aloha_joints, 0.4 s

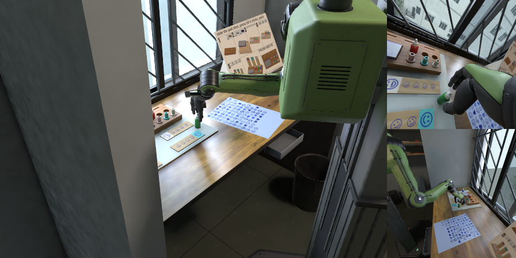R joints -9 36 109 -87 75, 394 -422 817, -1 0 -100, 42 -91 0, 44, tips 15 18 124, 24 76 125, 7 77 126, -10 40 66. Torso joints 740. Base. Camera 215 737 1552, 14 -81 -57, -99 -16 -2
[-0.161, 0.630, 1.898, -1.518, 1.315, 0.46, 0.015, 0.018, 0.124, 0.024, 0.076, 0.125, 0.007, 0.077, 0.126, -0.010, 0.040, 0.066, 0.740, 0.000, 0.000, 0.000]

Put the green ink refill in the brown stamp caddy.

[-0.193, 0.622, 1.855, -1.390, 1.256, 0.45, 0.015, 0.017, 0.124, 0.024, 0.076, 0.125, 0.007, 0.077, 0.126, -0.010, 0.040, 0.066, 0.740, 0.000, 0.000, 0.000]
